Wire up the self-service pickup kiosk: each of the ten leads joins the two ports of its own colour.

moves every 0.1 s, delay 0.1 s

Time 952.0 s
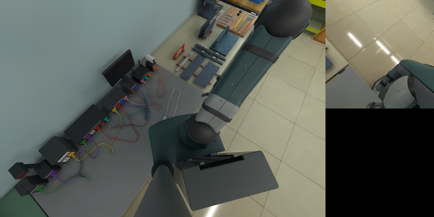C567 R579697344458579544569559459016t515525624i515569626m507544574e572551322 E493569

E658500
E642500
E617500
E585500
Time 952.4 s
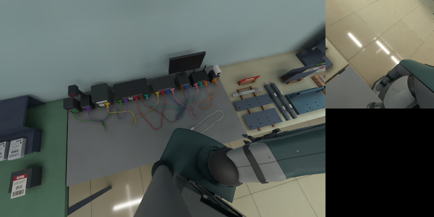C567 R625697270495579560529559425016t515525624i515569626m507544574e606551257 E531569

hold
hold
hold
hold
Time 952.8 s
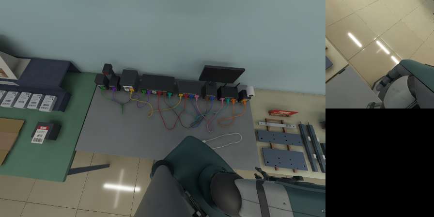C567 R628697232512579559506559420016t515525624i515569626m507544574e606551224 E547569

hold
hold
hold
R490501505501501506500
R480503511501502511500
